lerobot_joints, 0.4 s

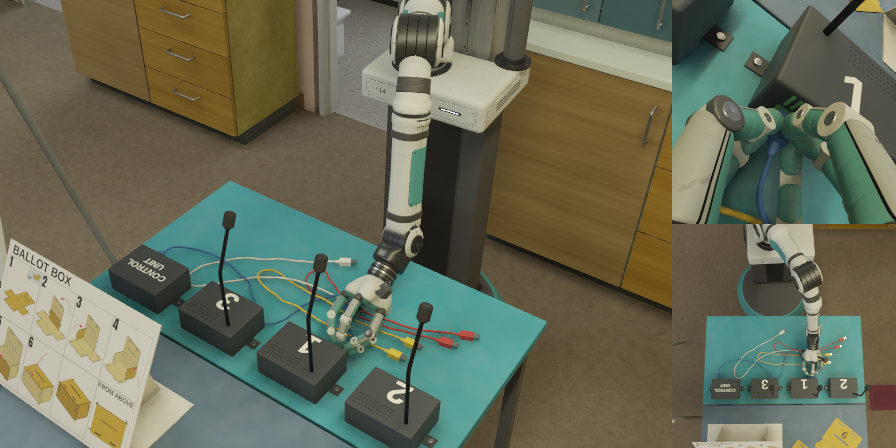R joints -24 64 100 33 -46 98, 719 190 819, 86 -4 -50, -20 -94 -27, 16, tips 0 -14 144, 9 -3 143, 9 12 145, -5 18 146, -15 -12 146. Torso joints 741. Base. Camera 1689 801 2053, -65 -42 -63, -54 84 -1
{"j1.pos": -24.3, "j2.pos": 64.3, "j3.pos": 99.7, "j4.pos": 33.2, "j5.pos": -45.9, "j6.pos": 98.1, "grip.pos": 10, "thumb_x.pos": 0.0, "thumb_y.pos": -14.3, "thumb_z.pos": 144.5, "index_x.pos": 9.0, "index_y.pos": -2.8, "index_z.pos": 142.7, "middle_x.pos": 8.8, "middle_y.pos": 11.8, "middle_z.pos": 144.6, "ring_x.pos": -5.5, "ring_y.pos": 18.0, "ring_z.pos": 146.1, "little_x.pos": -15.5, "little_y.pos": -11.9, "little_z.pos": 146.0, "t1.pos": 740.8, "forward.pos": 0.0, "left.pos": 0.0, "turn_left.pos": 0.0}

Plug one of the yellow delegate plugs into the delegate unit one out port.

{"j1.pos": -19.3, "j2.pos": 59.6, "j3.pos": 106.9, "j4.pos": 9.7, "j5.pos": -44.4, "j6.pos": 105.6, "grip.pos": 30, "thumb_x.pos": 0.0, "thumb_y.pos": -31.6, "thumb_z.pos": 146.0, "index_x.pos": 29.4, "index_y.pos": -9.7, "index_z.pos": 146.5, "middle_x.pos": 18.6, "middle_y.pos": 25.3, "middle_z.pos": 146.2, "ring_x.pos": -19.1, "ring_y.pos": 26.5, "ring_z.pos": 146.1, "little_x.pos": -30.1, "little_y.pos": -11.1, "little_z.pos": 146.4, "t1.pos": 740.8, "forward.pos": 0.2, "left.pos": 0.0, "turn_left.pos": 0.0}
